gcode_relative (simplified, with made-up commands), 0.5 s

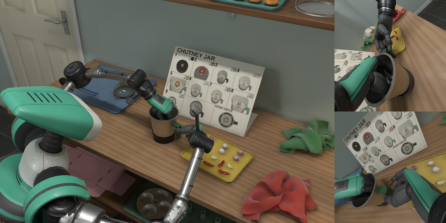R 637 -36 94, -35 85 -41, 93 25 -28, 20, tips 15 23 124, 15 71 125, 7 43 74, -10 40 66, -21 39 59. L 605 51 69, 11 8 -99, -65 76 -1, 15, tips 15 -25 124, 15 -68 125, 6 -43 74, -10 -40 66, -22 -39 59. Base. Camera 160 -889 878, 36 73 -58, 90 -44 0

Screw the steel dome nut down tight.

T1 G91 G1 X0.0 Y0.0 Z0.0 A0.0 B0.0 C0.0 S19.7
T2 G91 G1 X0.6 Y1.3 Z0.7 A0.3 B0.1 C49.8 S15.7
